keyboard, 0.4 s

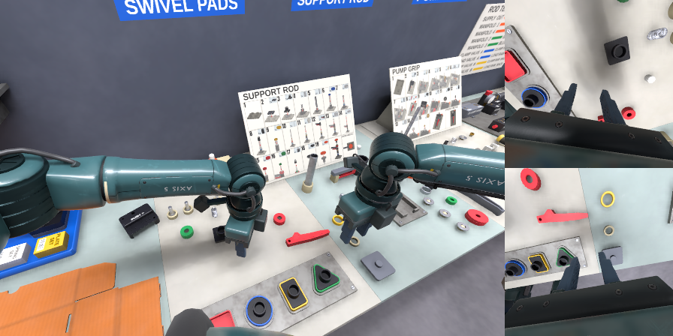R 220 429 285, 0 100 -1, 91 0 41, 35. L -18 474 293, -2 100 1, 25 -1 97, 44. Base. Camera 536, 0 65 76, 100 0 0

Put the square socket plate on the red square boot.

L> a54 f7 w49 k1 e10 l1
